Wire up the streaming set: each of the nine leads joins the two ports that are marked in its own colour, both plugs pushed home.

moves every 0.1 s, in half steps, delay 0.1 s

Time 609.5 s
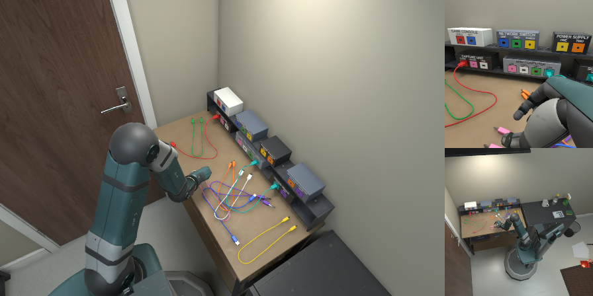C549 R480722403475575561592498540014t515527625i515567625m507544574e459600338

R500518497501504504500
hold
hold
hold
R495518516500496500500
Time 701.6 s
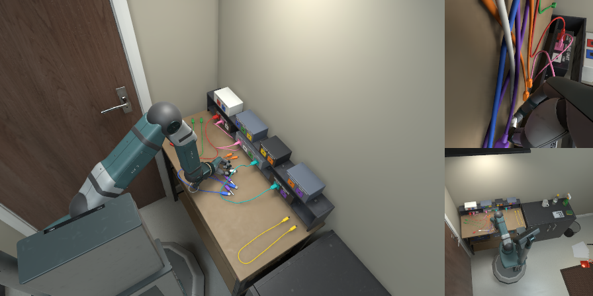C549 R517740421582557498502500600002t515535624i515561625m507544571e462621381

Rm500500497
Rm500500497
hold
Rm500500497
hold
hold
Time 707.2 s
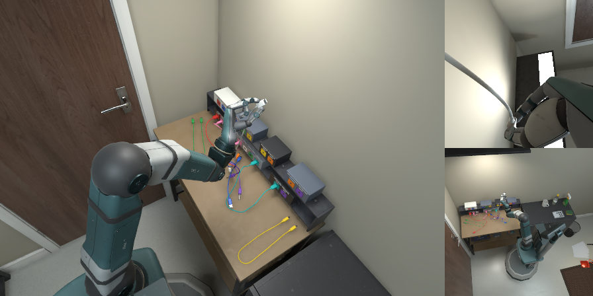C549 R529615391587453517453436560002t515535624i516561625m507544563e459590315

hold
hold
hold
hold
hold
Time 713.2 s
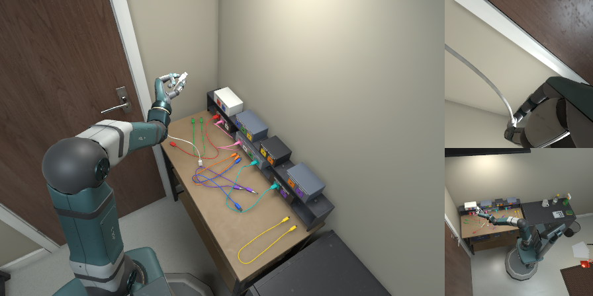C549 R463632443566501575433456560002t515535624i516561625m507544563e441587316

R455580536475490504500
R460584537474492502500
R466586535474494502500
R470588533475494504500
R476590531475496504500
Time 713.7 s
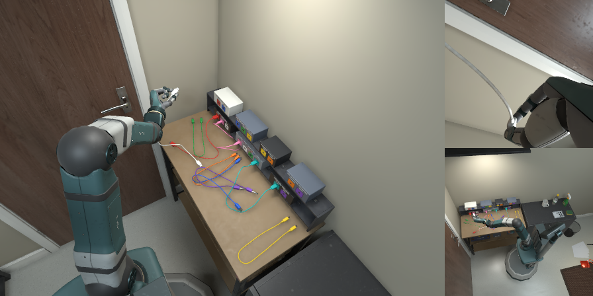C549 R453656453561520577429469564002t515535624i516561625m507544563e440592328

R484592529474496502500
R490594527474498502500
R499594526474500502500
R507594522476500501500
R517592520477502502500
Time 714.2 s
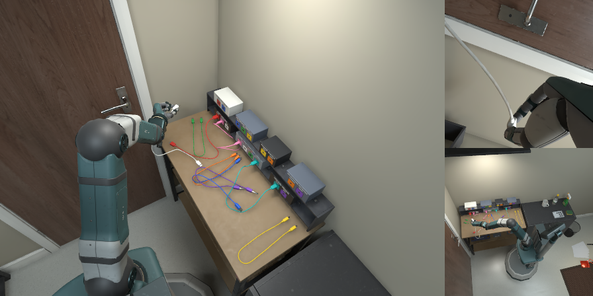C549 R452683460560539570429484569002t515535624i516561625m507544563e440601342

R526590518478504504500
R538588517480506503500
R545584514481508502500
R550574510484508502500
R555564506486508501500
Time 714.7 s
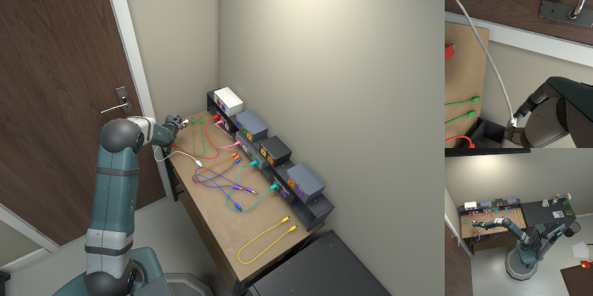C549 R463707464563552558434496575002t515535624i516561625m507544563e444612353

R556552505488508501500
R550540503491508502500
R530522500
hold
R502500499500500500500
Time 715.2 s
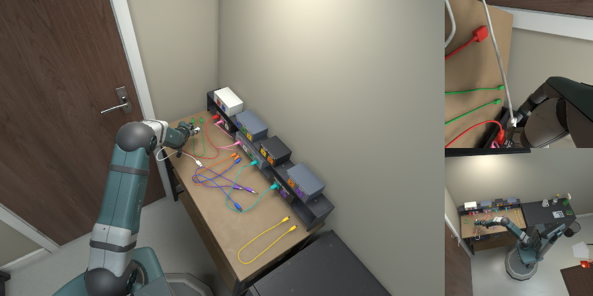C549 R473716464565556551438501578002t515535624i516561625m507544563e449618357

hold
R504502502
R523512510500504500500
R544522519501508502500
R562530526501510502500
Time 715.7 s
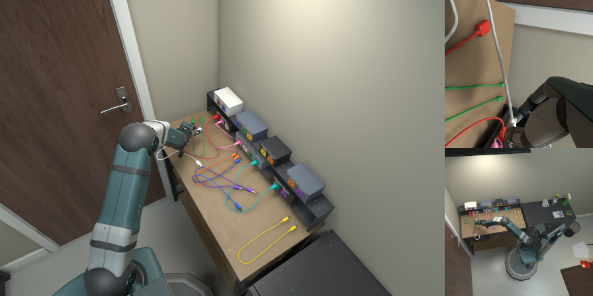C549 R478718466566556549440500580002t515535624i516561625m507544563e451621359

R571532532500510500500
R568530534500508500500
R562526533500508500500
R553520528500506500500
R545514524500506500500
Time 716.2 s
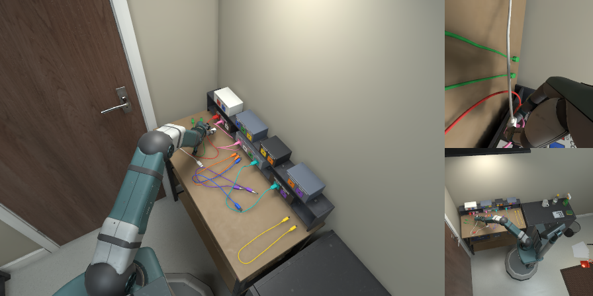C549 R496726475570557543447501585002t515535624i516561625m507544563e458635365

R536510521
R526508515502502499500
R514504509
R504500502500500500500t503524490m500501499
hold
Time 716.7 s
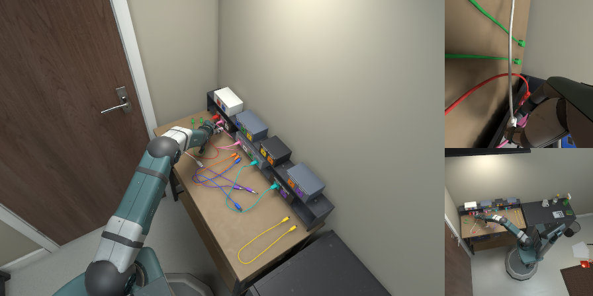C549 R502728479571556542449501586002t515535624i516561625m507544563e461641366

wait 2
R501500502
R505500504
R508500504501502502500
R508500501
R508498501
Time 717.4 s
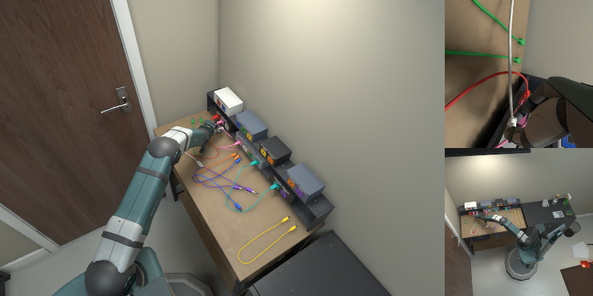C549 R503728479571557542450500586003t515535624i516561625m507545562e461641366

R507498502
R508500504500500500500
R508502504
R508500504
R506498505500500500500
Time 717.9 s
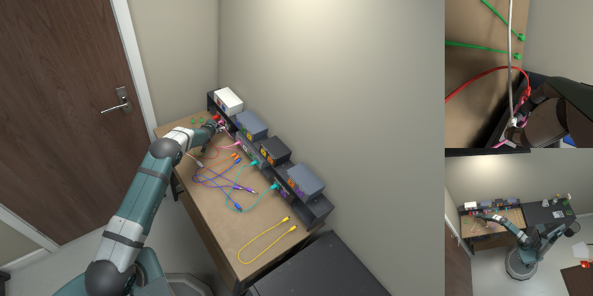C549 R505728480572557541450500587003t515535624i516561625m507545562e462643367

R505498504
R507500502
R507500502
R508500504
hold
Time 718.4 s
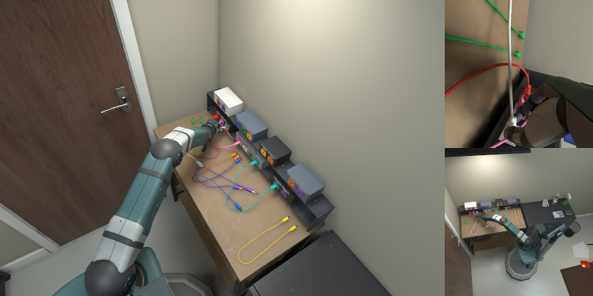C549 R506727481572557541450500587003t516535624i516561625m507545562e462644367

hold
Rt502525489i504475489
R507500502t502526489i505474489
R508500504
hold
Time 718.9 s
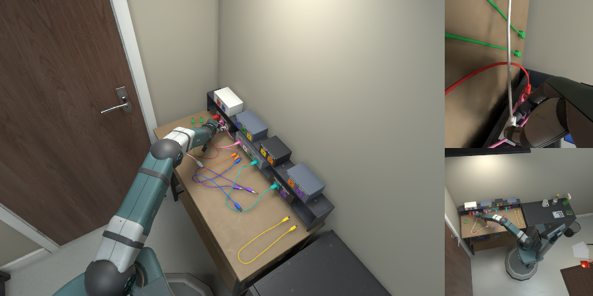C549 R506727481572557541450500587002t517536624i515561625m507545562e462644367

R511502504502502499500
hold
R511500504
R511500504
R512502506
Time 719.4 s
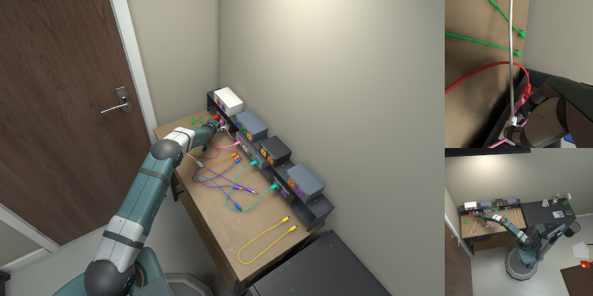C549 R506727481572556541451500587002t517536624i515561625m507545562e463644367

R512502506
R514502505
R515500506
hold
R515502506
